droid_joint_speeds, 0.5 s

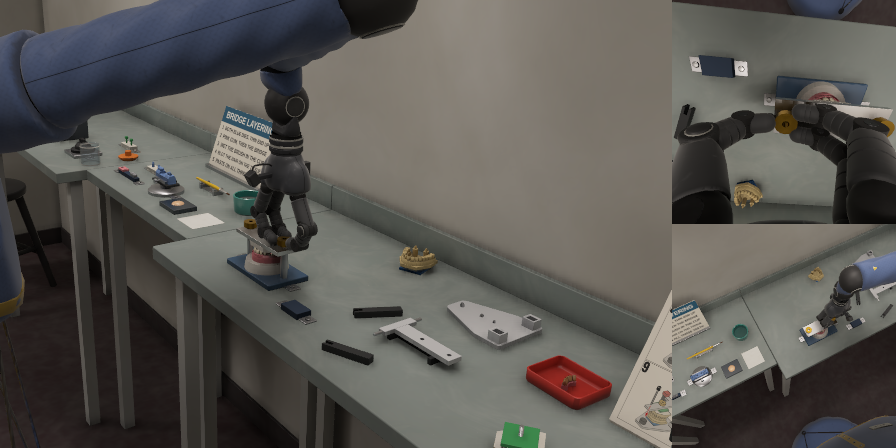R joints 116 38 -115 125 -72 11 79, 621 -161 897, 1 0 -100, -10 100 0, 17, tips 0 -21 158, 15 18 159, -15 18 159. Torso joints 587. Camera -22 -1300 1413, 52 78 -34, 84 -54 4

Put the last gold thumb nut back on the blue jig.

[-0.04, 0.01, 0.06, -0.01, -0.06, 0.01, 1.76, 0.99, 0.000, 0.000, 0.000, 0.000, 0.000, 0.000, 0.000, 0.000, 0.000, -0.002]
